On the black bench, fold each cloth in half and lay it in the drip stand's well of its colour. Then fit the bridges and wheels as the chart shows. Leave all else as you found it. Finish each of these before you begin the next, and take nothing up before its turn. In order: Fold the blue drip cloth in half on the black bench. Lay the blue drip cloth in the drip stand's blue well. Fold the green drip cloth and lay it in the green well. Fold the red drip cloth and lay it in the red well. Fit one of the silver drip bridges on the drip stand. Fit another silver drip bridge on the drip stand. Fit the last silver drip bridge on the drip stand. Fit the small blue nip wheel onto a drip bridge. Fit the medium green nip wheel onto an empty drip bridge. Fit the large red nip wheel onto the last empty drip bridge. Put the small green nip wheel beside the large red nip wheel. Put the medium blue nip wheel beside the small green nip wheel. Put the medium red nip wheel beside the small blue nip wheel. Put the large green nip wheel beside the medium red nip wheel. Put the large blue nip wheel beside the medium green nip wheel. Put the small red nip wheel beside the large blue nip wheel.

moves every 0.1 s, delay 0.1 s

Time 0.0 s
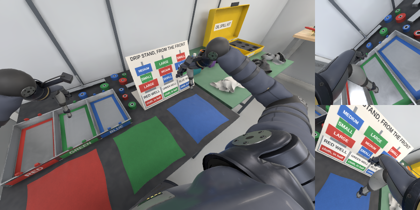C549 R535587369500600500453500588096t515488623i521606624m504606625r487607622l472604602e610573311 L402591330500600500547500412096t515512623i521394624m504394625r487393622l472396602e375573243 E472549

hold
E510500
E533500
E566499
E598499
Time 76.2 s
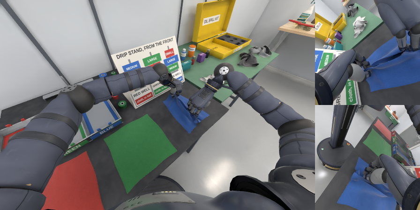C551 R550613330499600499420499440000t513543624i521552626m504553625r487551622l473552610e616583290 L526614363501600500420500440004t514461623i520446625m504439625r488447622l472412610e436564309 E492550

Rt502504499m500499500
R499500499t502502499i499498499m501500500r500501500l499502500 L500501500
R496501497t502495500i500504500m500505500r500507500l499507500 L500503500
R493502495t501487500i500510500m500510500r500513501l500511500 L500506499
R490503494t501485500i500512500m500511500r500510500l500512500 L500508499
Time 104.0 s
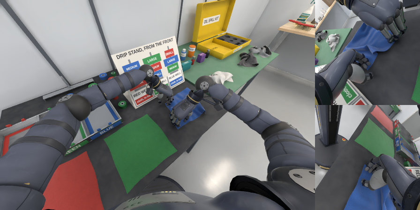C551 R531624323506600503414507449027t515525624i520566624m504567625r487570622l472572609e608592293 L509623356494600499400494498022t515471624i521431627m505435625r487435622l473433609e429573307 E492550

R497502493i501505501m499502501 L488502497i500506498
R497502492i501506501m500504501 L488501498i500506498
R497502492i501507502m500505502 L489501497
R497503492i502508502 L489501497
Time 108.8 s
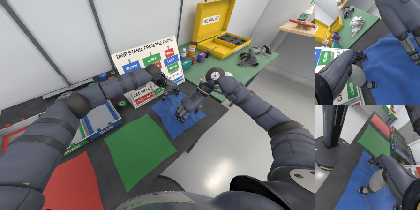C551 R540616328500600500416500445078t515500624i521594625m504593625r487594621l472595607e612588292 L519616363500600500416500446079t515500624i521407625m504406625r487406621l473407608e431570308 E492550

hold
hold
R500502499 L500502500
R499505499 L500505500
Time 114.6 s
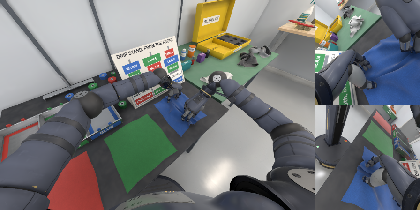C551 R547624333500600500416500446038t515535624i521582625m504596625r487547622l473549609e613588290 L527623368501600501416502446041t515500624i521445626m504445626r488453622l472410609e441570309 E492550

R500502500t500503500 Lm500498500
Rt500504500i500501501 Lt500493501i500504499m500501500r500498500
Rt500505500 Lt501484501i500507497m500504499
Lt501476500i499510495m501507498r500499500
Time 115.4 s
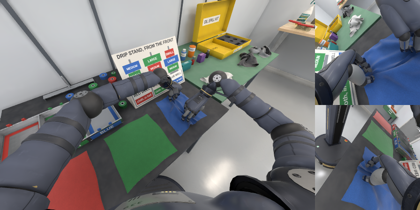C551 R547624333500600500416500446031t515540624i521580625m504594625r487564623l469563612e613589290 L527624368500600501416501446006t516477624i520460622m505453623r488452622l472411609e441570309 E492550

Rt502517493 Lt501487497l500502501
Ri500494499r500502499 Lt501486497i498502499
Rt500503499m500495500l500500499 Lt501485497
Rt500502500i500496499m500495500l500499500 Lt501485496l500499500
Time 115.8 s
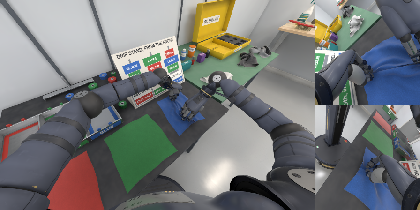C551 R547624333499600499416499445007t517559617i521572625m504591625r487580621l472583610e613589290 L527624368501600501416501446000t516474623i521460622m504457624r488454622l472412610e442570309 E492550

Rm500495500r500500501 Lt501484496i499505498
Rt500503499i500495499m500494500r500499500l500498500
Rt500503499i499494499
Rt500503499r500499500
Rm500495500l500499500
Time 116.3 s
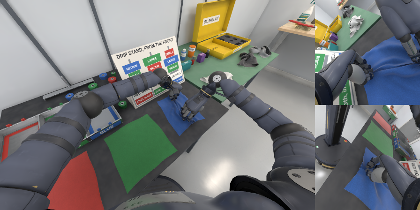C551 R547624333499600499416499445004t517560617i520572625m504587625r487578622l472580609e613589290 L527623368501600501416501446000t516472624i522459622m504457624r488454622l472412610e442570309 E492550

Rt500503499
hold
Rt500503499i500493499
hold
Rt500503499
Rt500504499
hold
R501500501i500492498r500499500l500499500 L499501500
R501498501m500496500 L499500500
R500495500t500504498i500491498 L499496501
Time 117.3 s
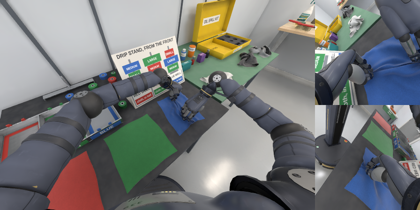C551 R547623333500600499416499445002t517562618i521573625m504585625r487577622l472579609e613588290 L527623368501600501416501446000t516472623i522458623m504457624r488454622l472412610e441570309 E492550

R499492500m500497500l500499500 L499493500
R500492500 L500492500
R500492499i500490498 L500492500i497506497
R500491500 L500492500
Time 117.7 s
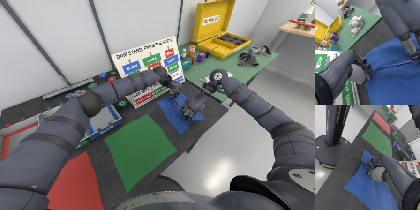C551 R547620333500600500416500445001t517562618i521573625m504583625r487576622l472579609e613587290 L527620368501600501416501446000t516471623i522458623m504458623r488454622l472412610e441569309 E492550

R499491500t500504498 L500492500
R499492500 L500492500
R500494500r500499500l500499500 L500493500i500508496
R500495500 L500495500
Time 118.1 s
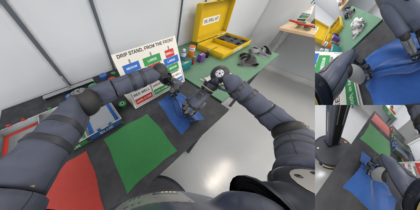C551 R547617333500600499416500445001t517562618i521573625m504583625r487576622l472578609e613586291 L527617368501600501416501446000t515471623i519457623m504458623r488454622l472412610e441567309 E492550

R500496500 L500496500
Rt500505498 Lt502487496
hold
hold
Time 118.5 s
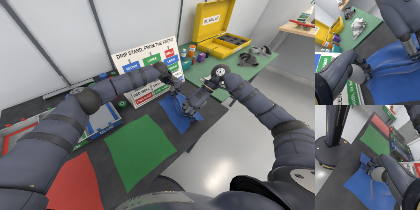C551 R547616333500600500416500445001t516562618i521573625m504582625r487575622l472578609e613586291 L527616368501600501416501446000t515470623i520457623m504458623r488454622l472412610e441567309 E492550

Rt501506497i499488497m500497499r500498500l500498500
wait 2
Rm500498500
Ri500487497
Rl501499500
R500498499 L500499499
R499496499 L499496499
R499492499 L499492499
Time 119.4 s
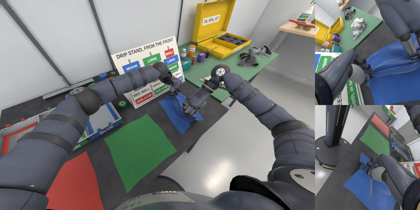C551 R547615333500600499416500445000t516562618i521573625m504580625r487573622l473575609e613586291 L527616368501600501416501446000t515470623i520457623m504458623r488454622l472412610e440566309 E492550

R499489498 L499489498
R499487498 L499487498
R499487498 L499486498
R499487498 L499486498
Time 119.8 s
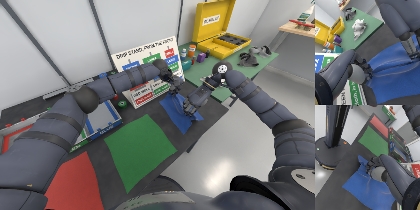C551 R546610332500600500416500445000t516562618i521573625m504580625r487573622l473575609e613584292 L526611367501600501416501446000t515470623i520457623m504458623r488454622l472412610e439564310 E492550

R499487498 L499487498
R499487498 L499487498e497489501
R498487498 L499486498e497488501
R498486497 L499486498e497493500
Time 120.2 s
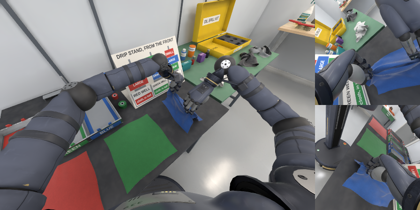C551 R546605331500600500416500445000t516562618i521573625m504579625r487573622l473575609e613583293 L526606366501600501416501446000t515470623i520457623m504458623r488454622l472412610e438561310 E492550

R499486497 L499486498e498495500
R499487498 L498487498e497493500
R499487499 L499487498
R499487498 L499487498
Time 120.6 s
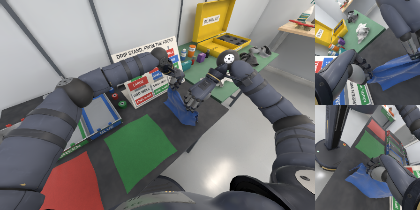C551 R546600330500600500416500445000t516562618i521573625m504579625r487573622l473575609e613581295 L525600366501600501416501446000t515470623i520457623m504458623r488454622l472412610e437558310 E492550

R499487498 L499486498
R498488498 L499487498
R498489498e501492503 L499489498
R499490498e503489502 L499491499
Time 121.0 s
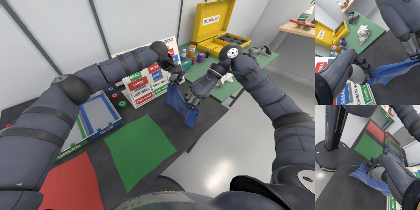C551 R545594330500600500416500445000t516562618i521573625m504579625r487573622l473575609e613579297 L525594365501600501416501446000t515470623i520457623m504458623r488454622l472412610e437554310 E492550

R500493499e504490501 L499493499
R500496499e502493501 L500496499
R500498500 L500498499
hold
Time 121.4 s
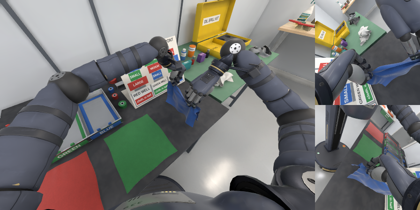C551 R545591329500600500416500445000t516562618i521573625m504579625r487573622l473575609e614575297 L525591364501600501416501446000t515470623i520457623m504458623r488454622l472412610e436553310 E492550

hold
hold
hold
hold
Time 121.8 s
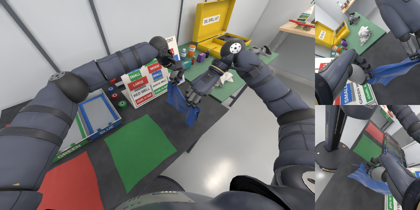C551 R545591329500600500416500445000t516562618i521573625m504579625r487573622l473575609e614575297 L525591364501600501416501446000t515470623i520457623m504458623r488454622l472412610e436553310 E492550

hold
hold
hold
L500500500
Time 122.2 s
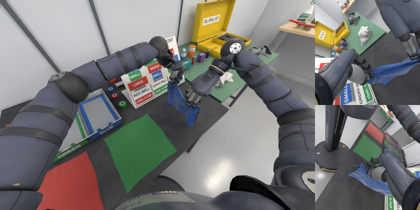C551 R545591329500600500416500445000t516562618i521573625m504579625r487573622l473575609e614576297 L525591364501600501416501446000t515470623i520457623m504458623r488454622l472412610e436553310 E492550

hold
hold
hold
hold
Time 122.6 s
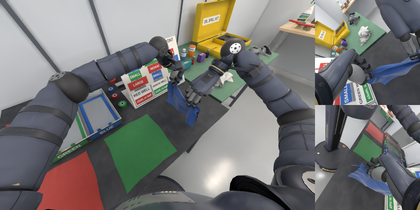C551 R545591329500600499416500445000t516562618i521573625m504579625r487573622l473575609e614576297 L525591364501600501416501446000t515470623i520457623m504458623r488454622l472412610e436553310 E492550

hold
hold
hold
hold
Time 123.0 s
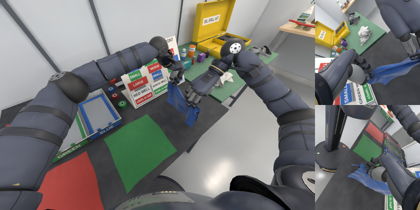C551 R545591329500600499416500445000t516562618i521573625m504579625r487573622l473575609e614576297 L525591364501600501416501446000t515470623i520457623m504458623r488454622l472412610e436553310 E492550

hold
hold
hold
R495498496 L494498496
R490496492 L488496492500499500500
